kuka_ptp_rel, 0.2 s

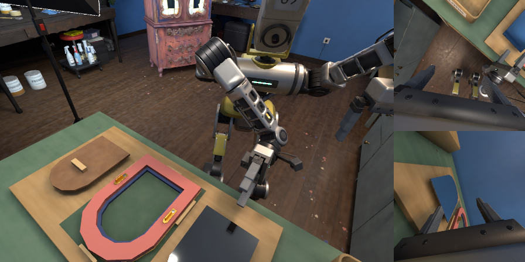R joints 122 -6 -133 98 -130 89 -134, 564 -47 905, 91 -38 -18, 16 -10 98, 78. L joints 142 20 -130 62 -41 101 -151, 486 186 1067, 0 0 -100, 0 -100 0, 110. Torso joints 235. Base. Camera 860 -122 1333, -76 -12 -64, -19 98 4

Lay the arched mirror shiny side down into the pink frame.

R: PTP_REL {A1 -3.64, A2 -0.95, A3 -0.15, A4 -2.85, A5 -2.09, A6 3.26, A7 -1.20}
L: PTP_REL {A1 -0.07, A2 -0.07, A3 0.00, A4 -0.15, A5 0.00, A6 0.05, A7 -0.05}
